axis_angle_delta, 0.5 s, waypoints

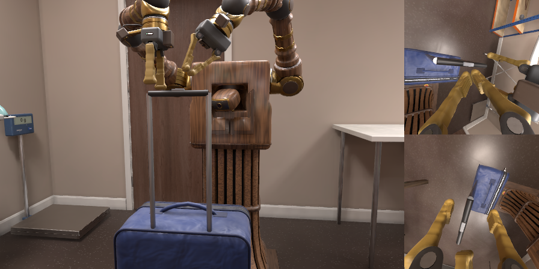R 580 -160 992, 12 1 -99, -99 0 -12, 70. L 567 -75 1021, 31 -53 -79, 40 -68 62, 1. Camera 1296 67 947, -98 -15 -12, -15 99 -1

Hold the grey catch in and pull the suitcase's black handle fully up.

right position: -5.9 -3.6 3.9; rotation: 0.22 -0.98 0.00 12.4; gripper: 10.0
left position: -3.7 4.5 1.9; rotation: -0.22 0.97 0.03 0.5; gripper: 8.6
